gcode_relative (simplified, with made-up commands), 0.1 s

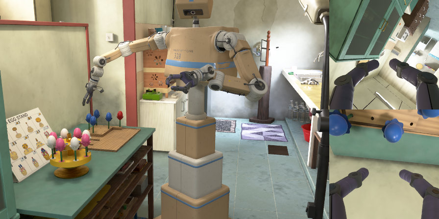R 377 -682 215, 25 -31 -92, 77 63 0, 50, tips 0 -34 146, 0 33 146. L 515 326 468, 99 4 -13, -10 85 -52, 16, tips 0 16 146, 0 -16 147. Base. Camera 1478 1361 691, -65 -73 -23, -74 67 -1

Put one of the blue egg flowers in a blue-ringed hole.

T1 G91 G1 X-0.2 Y0.5 Z0.3 A0.0 B0.0 C0.0 S50.4
T2 G91 G1 X-0.2 Y0.4 Z-0.1
M100 (base) -13.1 -2.6 -1.8
